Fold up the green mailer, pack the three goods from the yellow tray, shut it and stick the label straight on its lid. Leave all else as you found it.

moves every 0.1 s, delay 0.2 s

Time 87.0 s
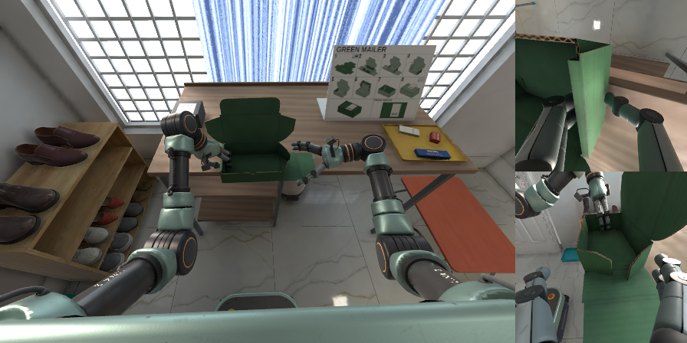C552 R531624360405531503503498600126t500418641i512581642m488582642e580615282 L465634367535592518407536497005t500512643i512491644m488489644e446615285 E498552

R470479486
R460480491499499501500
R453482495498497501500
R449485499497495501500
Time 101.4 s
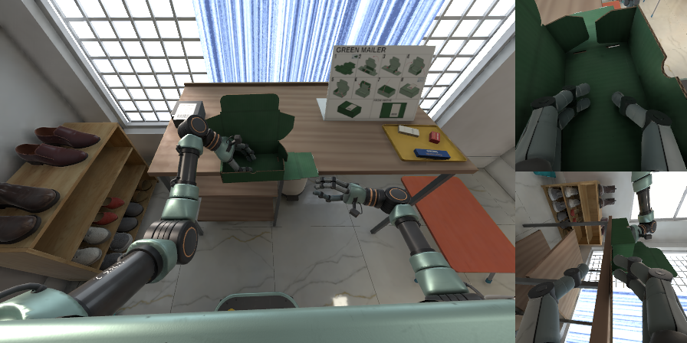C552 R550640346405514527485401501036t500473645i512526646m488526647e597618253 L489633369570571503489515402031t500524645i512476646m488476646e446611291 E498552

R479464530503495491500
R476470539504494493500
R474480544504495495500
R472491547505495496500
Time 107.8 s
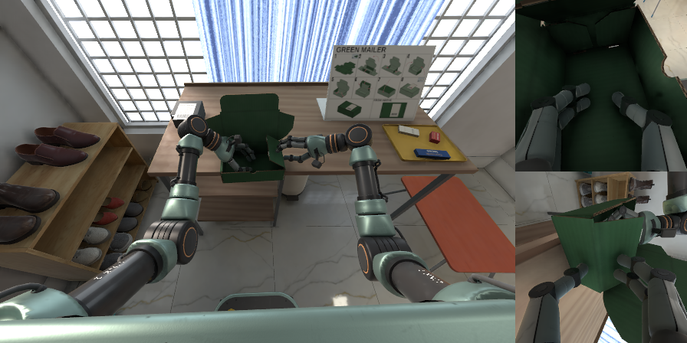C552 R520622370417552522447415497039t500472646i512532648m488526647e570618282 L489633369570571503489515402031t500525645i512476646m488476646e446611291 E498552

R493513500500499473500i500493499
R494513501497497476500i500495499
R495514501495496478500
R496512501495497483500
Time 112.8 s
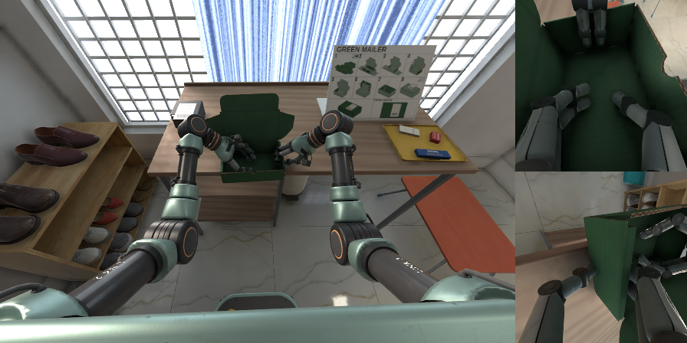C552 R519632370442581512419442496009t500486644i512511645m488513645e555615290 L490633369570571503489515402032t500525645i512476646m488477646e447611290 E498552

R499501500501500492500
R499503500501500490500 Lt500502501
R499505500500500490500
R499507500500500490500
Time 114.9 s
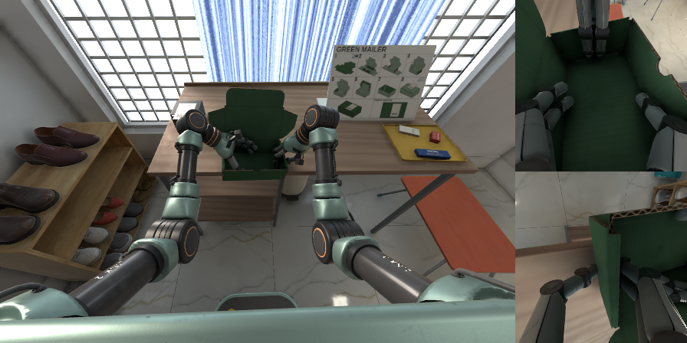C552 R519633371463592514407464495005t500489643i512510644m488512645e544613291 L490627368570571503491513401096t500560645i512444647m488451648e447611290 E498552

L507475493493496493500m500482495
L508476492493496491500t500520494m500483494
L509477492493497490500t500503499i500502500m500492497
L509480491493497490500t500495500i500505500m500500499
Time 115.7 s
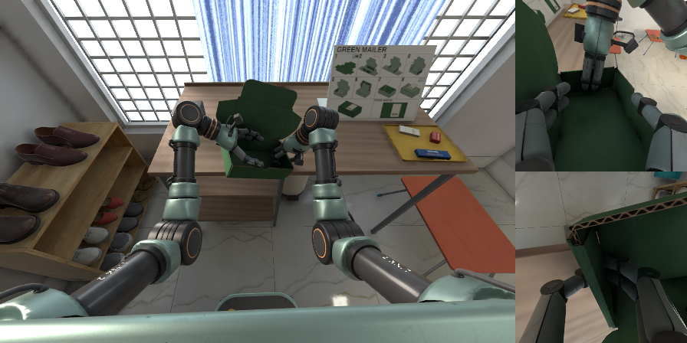C552 R519634371463592514407463494004t500490643i512509643m488513645e544613290 L498610363583555501503498400087t500551646i512449647m488445648e449611290 E498552

Rt500513494i500487494m500484493 L512499498497499490500t500507499m500496499
L513501499498500489500
Rt500511495i500485493 L514503501498501488500
L515504504499502489500
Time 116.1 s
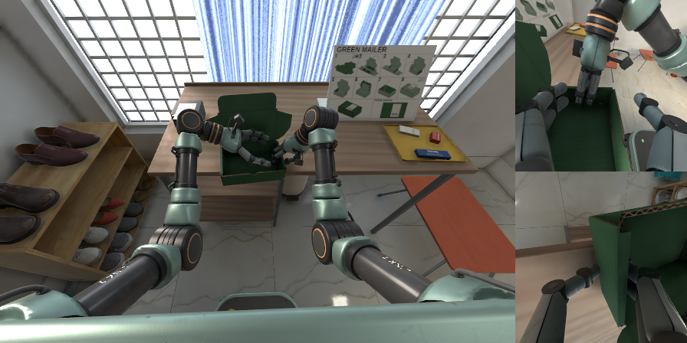C552 R519634371463592514407464494004t500492642i512511645m488514646e544613290 L503609361591542500504492400097t500558646i512444646m488443647e450613287 E498552

L516505506499503489500
L517505508500504490500
L516506509500504491500
Ri500484492m500483492 L513504508501503493500
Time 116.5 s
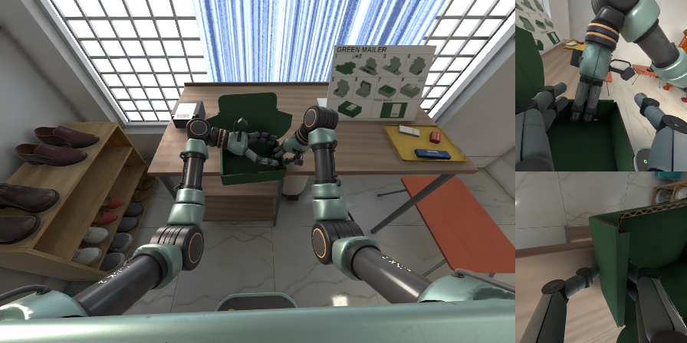C552 R519634371463592514407464494004t500492642i512511645m488514646e544613290 L510611363596526496499489401098t500558646i512443646m488443647e450612287 E498552

L508503506501502495500
L504501503
L501500500500501500500
hold
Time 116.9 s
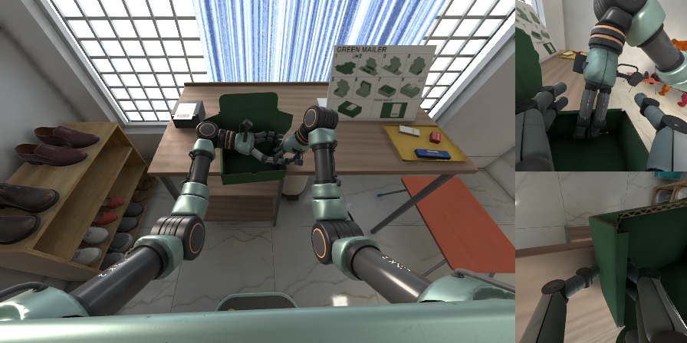C552 R519634371463592514407464494004t500491643i512511645m488514646e543613290 L515612366598517492493491401098t500558646i512443646m488443647e451609292 E498552

R502507498
Rt500510496m500484493
Rt500508497i500485493 L500502499500498500500
Rm500485494 L499505499500497500500
Rt500507498i500486493m500486494 L499508499500497500500
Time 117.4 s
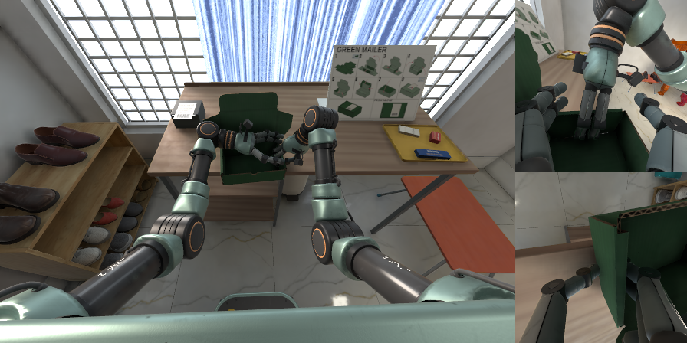C552 R519634371463592514407464495004t500491643i512511645m488514646e543613290 L515612366598517491492491401098t500558646i512443646m488443647e451608292 E498552

L499510500500496500500
Rt500506498 L499510500
Rm500487495 L499510499
Ri500487493 L499511499
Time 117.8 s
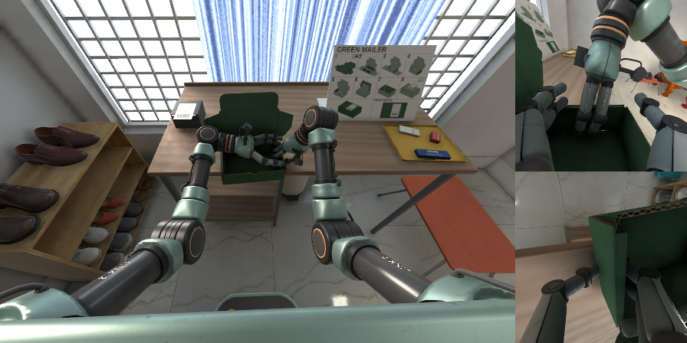C552 R519634371463592514407464495004t500491643i512511645m488514646e543613290 L515615366598517496497491400098t500558646i512443646m488443647e451611290 E498552

Rt500506498 L499514499
L499517499
L499520499
L499522499m500498500
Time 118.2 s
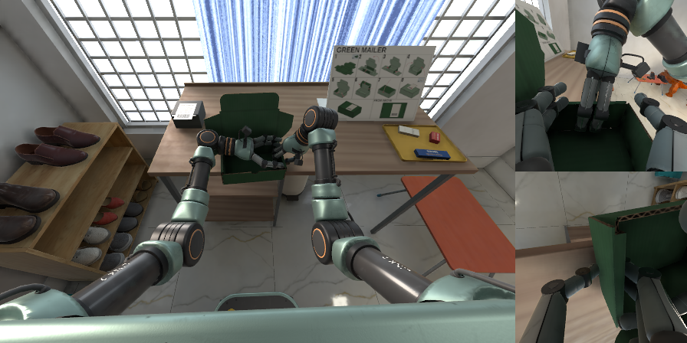C552 R519634371464592514407464495005t500491643i512511644m488514646e544613291 L514617367599516497498494400098t500558646i512443646m488444646e451611290 E498552

L499525499
L499525499m500497500
L499526498m500496500
Lm500495500
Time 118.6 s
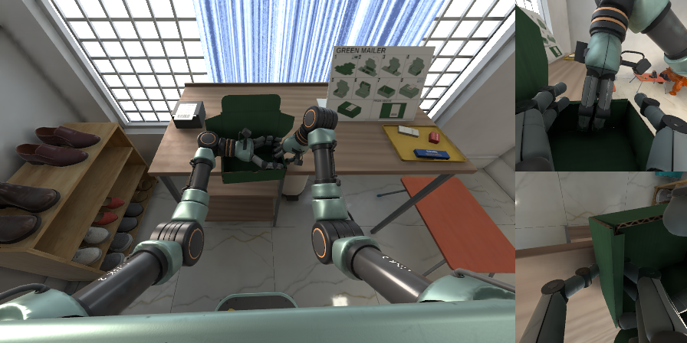C552 R519634372464592514407464495005t500491643i512511644m488514646e544613292 L515618368599514498498499400097t500558646i512443646m488445646e451611291 E498552

hold
L499525499m500495500
Rt500505499i500486493 Lm500494500
L499524499
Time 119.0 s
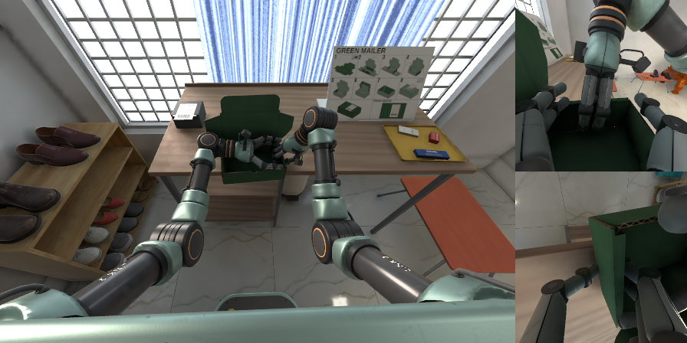C552 R519634372464592515407464495005t500491643i512511644m488514646e544613292 L514618368599513498498501400097t500558646i512443646m488445646e451611290 E498552

L499520499
L499513500m500493500
L499503500
L496491499490499503500
Ri500485492m500487494 L487483495494498502500
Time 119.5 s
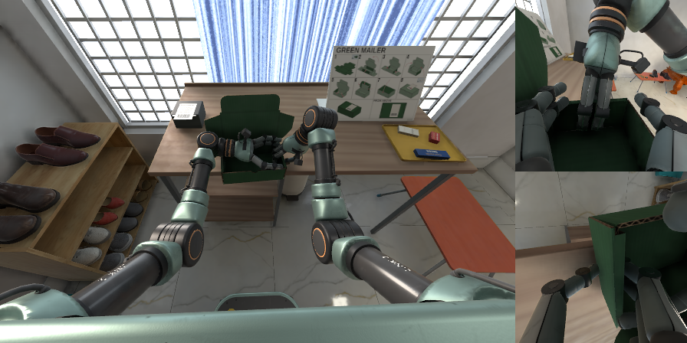C552 R519634372464592514407464495005t500491643i512511644m488514646e544613292 L514618367599515498498499400097t500558646i512443646m488444647e450611290 E498552

L476477491499497500500
R501505498 L461481484503497499500m500502500
R501503498 L448488479505497498500m500504500
R506501500 L442495475506497498500m500504500
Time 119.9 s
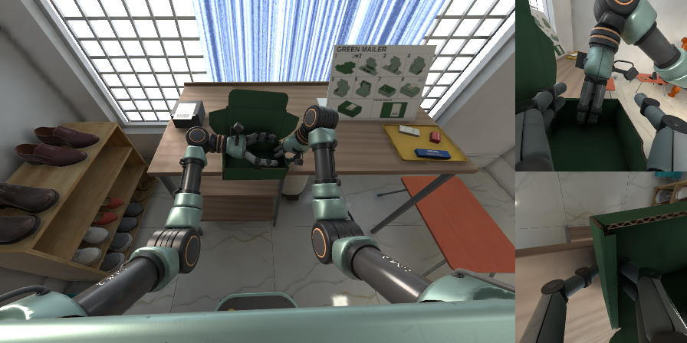C552 R519634371464592514407464495004t500490643i512510644m488512645e543613290 L506611364599517501501495400100t500558646i512443646m488439647e448614286 E498552

R513499502500501500500 L441499472506497498500
R524499505501502500500t500508497i500487493m500489496 L443503470505498498500
R532499507 L443506468505499498500
R537499508500502500500 L443509468504499498500
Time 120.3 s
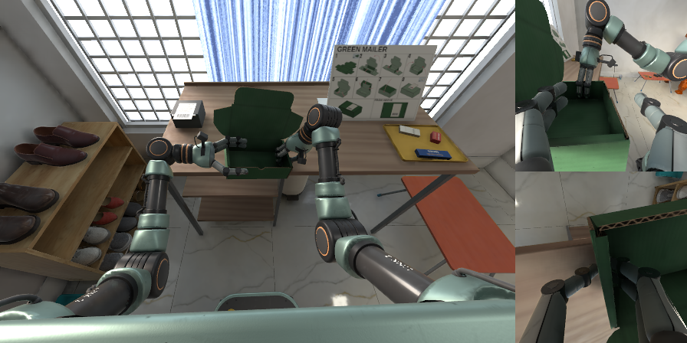C552 R523633371464592514407464496005t500489644i512509644m488512645e546613291 L482609353599514507506504400098t500558645i512443646m488442647e430622274 E498552

R538500508 L444510469504500497500
R538500509500502500500t500510496i500486493m500488495 L445513468503501497500
R538500509500503500500 L445514468503501497500
R538499509 L446515468503502497500
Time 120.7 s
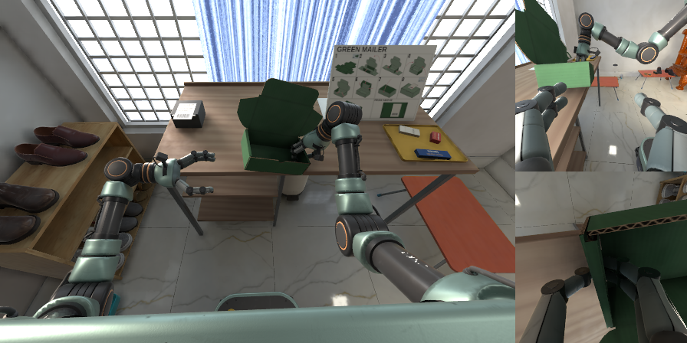C552 R538633375465592515407465498005t500489644i512509643m488511645e558612293 L457613340599511509508509401098t500558645i512443646m488442647e404621258 E498552

R538500509500502500500 L447517468502502497500
R539500509500502500500 L449517469502502497500
R538500509500502500500 L453516472502503497500
R536500509500502500500 L465512479501503497500
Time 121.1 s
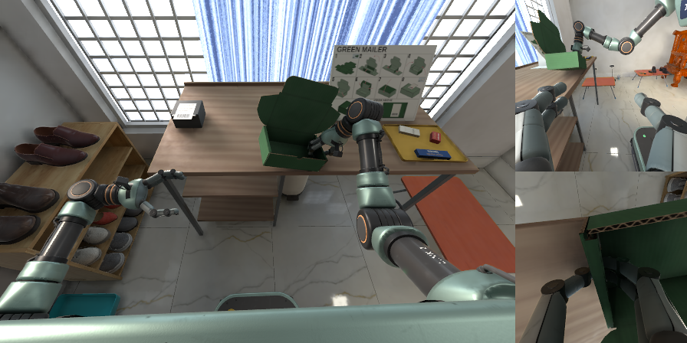C552 R554633380465592516407464501004t500489644i512509643m488511645e570608295 L434620327600507507506512401098t500558645i512443646m488442647e384611245 E498552

R534500509500502500500 L477509486
R526499506500502500500 L490504493
R517499503 L497500497
hold
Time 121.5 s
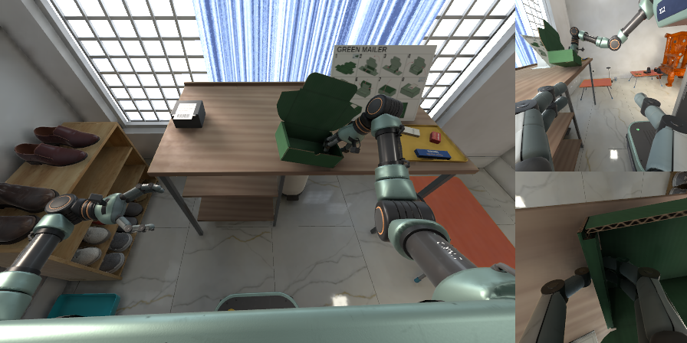C552 R569633384465592517407464504004t500488644i512509643m488511645e580603298 L420625319600503505504514401098t500558645i512443646m488442647e378605240 E498552

R502499499
R500499499
hold
hold
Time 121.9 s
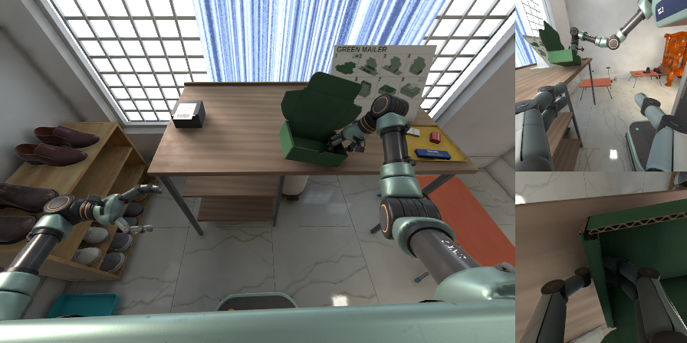C552 R572633384466592517407465504004t500489644i512509643m488511645e582601298 L419625319600503505504514401098t500558645i512443646m488442647e377604240 E498552

hold
hold
R501499498
hold
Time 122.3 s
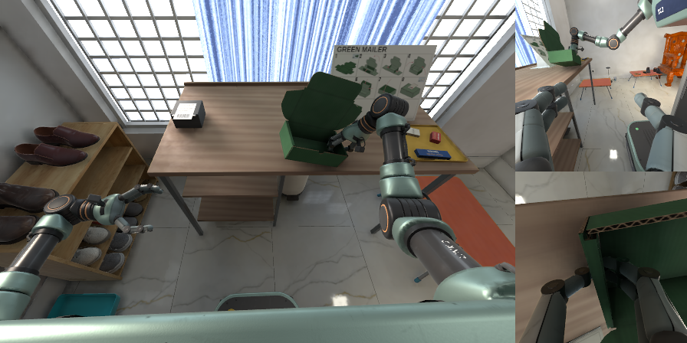C552 R572633384466592517407465504004t500489644i512509643m488511645e582601298 L420625319600503505504514401098t500558645i512443646m488442647e377604240 E498552

L501499499
hold
hold
R500499499500501499500
R499499499500501496500
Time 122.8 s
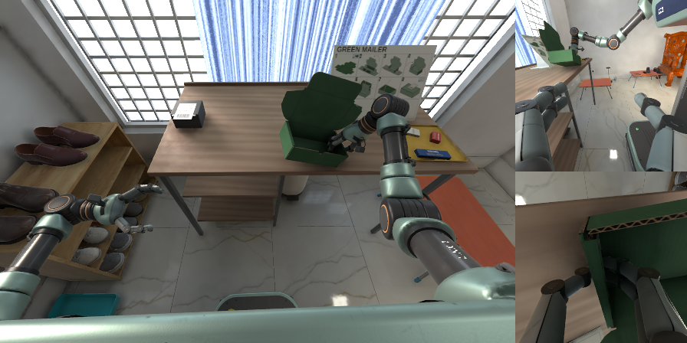C552 R572633384466592517407465504004t500489644i512509643m488511645e582601298 L420625319600503505504514401098t500558645i512443646m488442647e377605240 E498552

R498499499500501493500
R497499499499502491500
R497498499499502490500
R497498499500502489500
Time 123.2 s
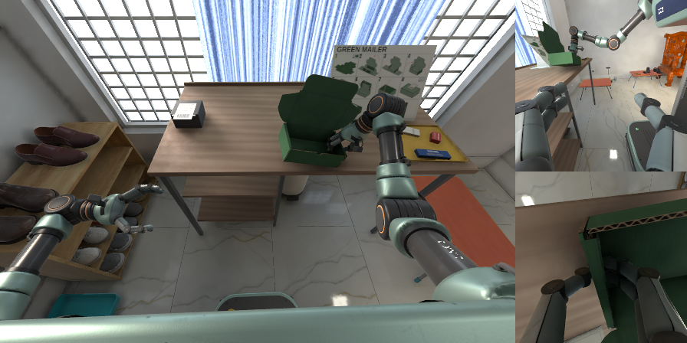C552 R572633384473595518404472506004t500488644i512509643m488511645e580602298 L420625319600503505504514401098t500558645i512443646m488442647e377605240 E498552

R497499499500502489500
R497500499500502489500
R498499499500501492500
R500499499500501495500
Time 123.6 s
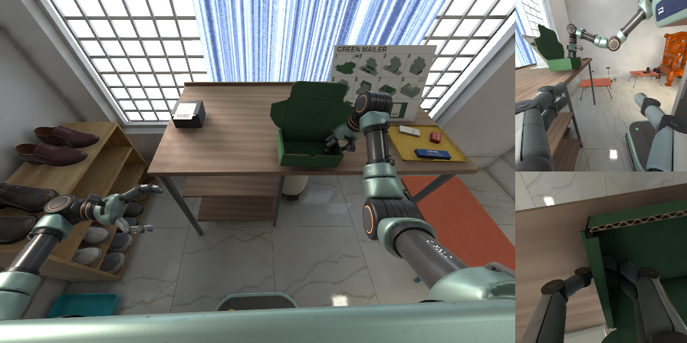C552 R571633384489598518401488509004t500489644i512509643m488511645e573603299 L420625319600503505504514401098t500558645i512443646m488442647e378605240 E498552

Rm500490496
hold
hold
Rt500505498i500493497m500495498
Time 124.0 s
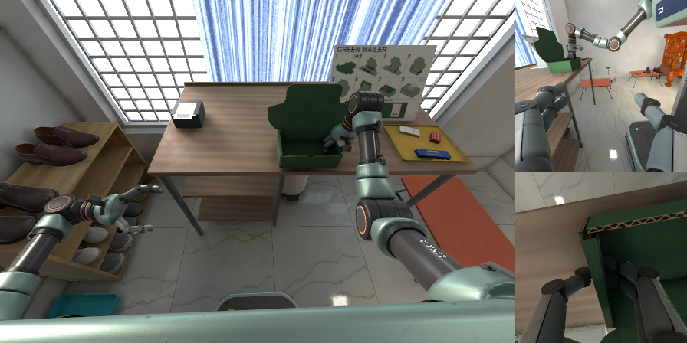C552 R571633384496598518401494510004t500488644i512509643m488511645e570604299 L420625319600503505504514401098t500558645i512443646m488442647e378605240 E498552

Rt500499500i500499500m500499500
Rt500499500i500501500m500501500
R500499499t500498500i500503500m500503500
Rt500497500i500504500m500504500
Rt500491500i500509501m500508500
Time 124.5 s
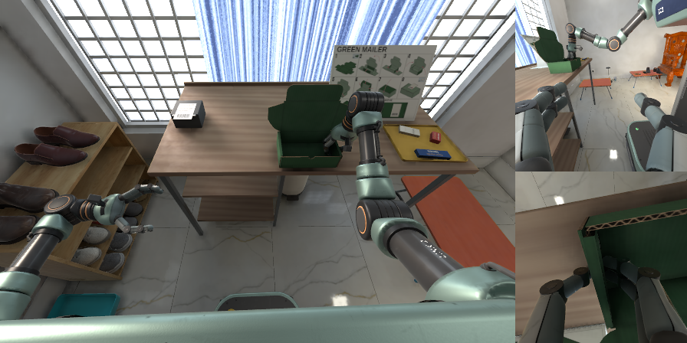C552 R571633384496598518401494510008t500486645i512510644m488513646e570604299 L420625319600503505504514401098t500558645i512443646m488442647e378605240 E498552

Rt500482501i500518502m500516501
Rt500477501i500525502m500523501
Rt500474501i500528502m500527501
Rt500473500i500530501m500529500
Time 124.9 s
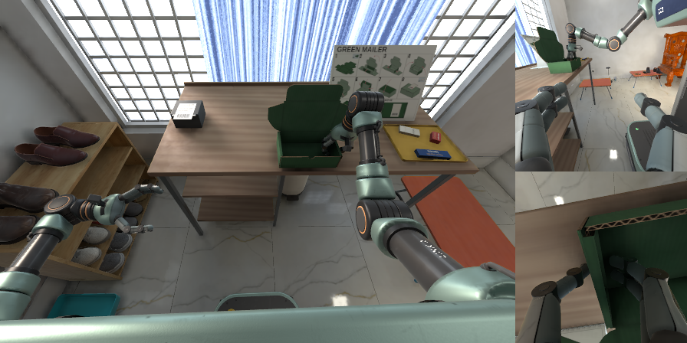C552 R570633384496598518401494510034t500473646i512523646m488524646e570604299 L420625319600503505504514401098t500558645i512443646m488442647e378605240 E498552

Rt500474500i500530500m500529500
Rt500475499i500523500m500522500
Rt500486500i500515499m500514500
Rt500492499i500508499m500508499
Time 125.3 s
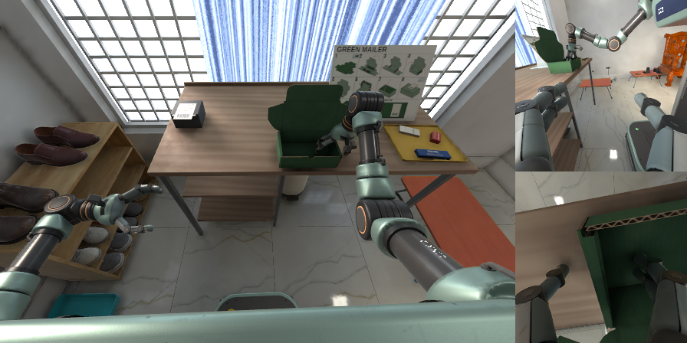C552 R570633384496598518401494510103t500440647i512560648m488560648e570604299 L420625319600503505504514401098t500558645i512443646m488442647e378605240 E498552

Rt500496499
hold
Rt500499500
hold
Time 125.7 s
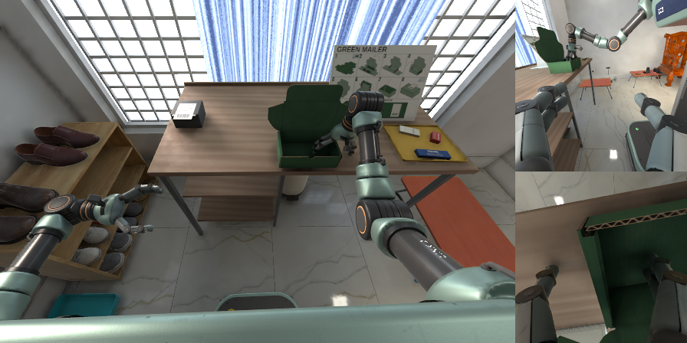C552 R570633384496598518401494510126t500428646i512571647m488571647e570604299 L420625319600503505504514401098t500558645i512443646m488442647e378605240 E498552

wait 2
R501497499
R501495499
R501495499
R500497499
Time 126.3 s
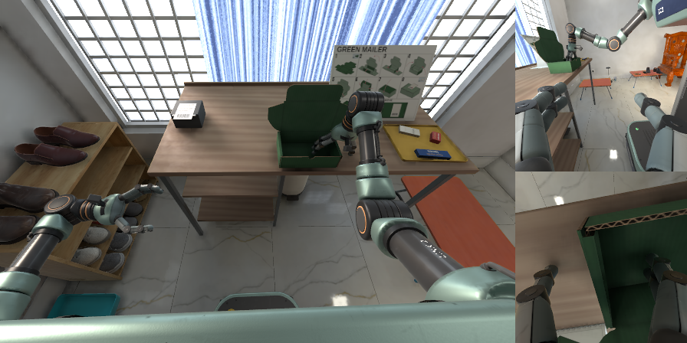C552 R570633384496598518401494510126t500427646i512571647m488571647e570604299 L420625319600503505504514401098t500558645i512443646m488442647e378605240 E498552

hold
hold
hold
R501497499 L501497499
R501492499e499492501 L501492499e502494502
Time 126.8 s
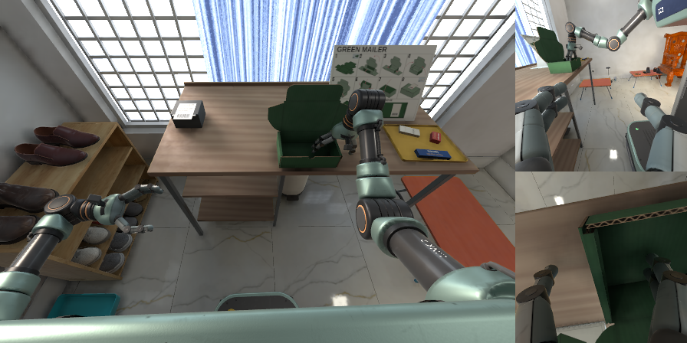C552 R570632384496598518401494510126t500427646i512571647m488571647e570604300 L420625319600503505504514401098t500558645i512443646m488442647e378605240 E498552

R501483499e499483501 L500484499e502486502
R501477499e499478501 L500477499e501480502
R500473499e499477502 L501472499e498477500
R500474499e499477502 L501474499e499478501
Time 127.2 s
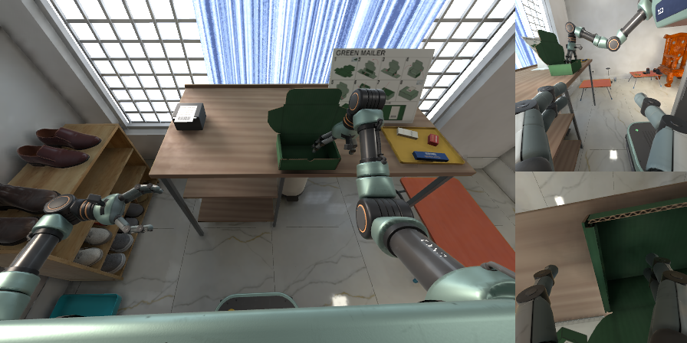C552 R570631384496598518401494510126t500427646i512571647m488571647e570605300 L420625319600503505504514401098t500558645i512443646m488442647e378606240 E498552

R501477499e499478501 L500478498e501480501
R501479499e499478501 L500478499e502480502
R501479499e499478501 L501478499e502481502
R500478499e499478501 L501478499e502480502
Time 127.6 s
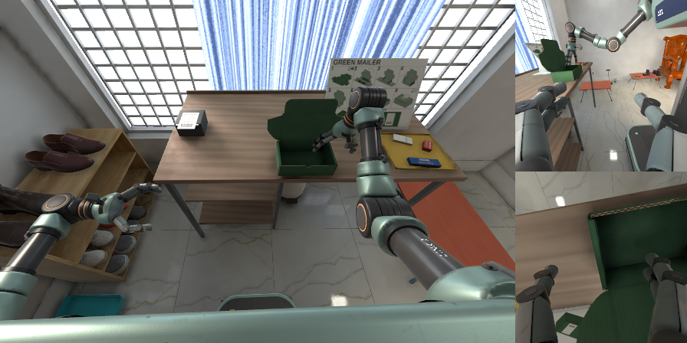C552 R571630384496598518401494510126t500427646i512571647m488571647e570604300 L420623319600503504504514401098t500558645i512443646m488442647e377605240 E498552

R500481499e499479500 L501481499e503483502
R501488499e499484499 L501488499e505488503
R501496499
hold
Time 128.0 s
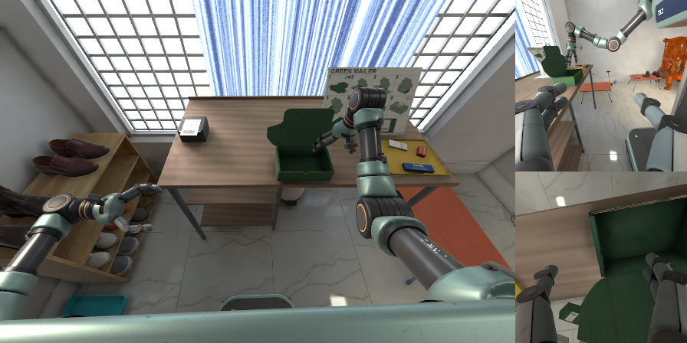C552 R570631384496598518401494510126t500427646i512571647m488571647e570604300 L420624319600503505504514401098t500558645i512443646m488442647e377605240 E498552

hold
L500498499
hold
R504499496500501500500 Lt500493500i500508500m500508500
R511501489500502501500 Lt500489500i500513500m500512500
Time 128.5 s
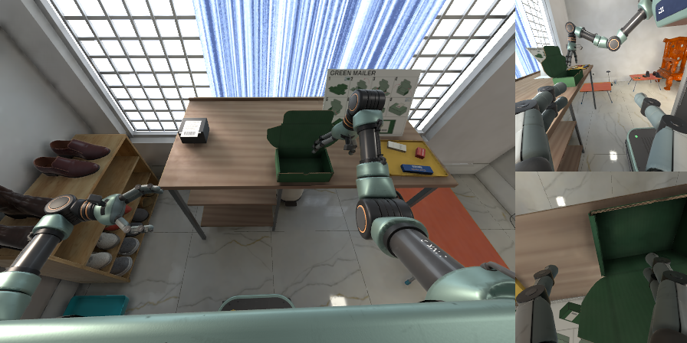C552 R570632384496598518401494510126t500427646i512571647m488571647e570604300 L420625319600503505504514401098t500558645i512443646m488442647e378605240 E498552

R521503479501504501500 Lt500490500i500512500m500512500
R533505468501507502500 Lt500493500i500505500m500505500
R543507459500509503500 Lt500496500i500505500m500505500
R547508455498511503500 Lt500495500m500505500
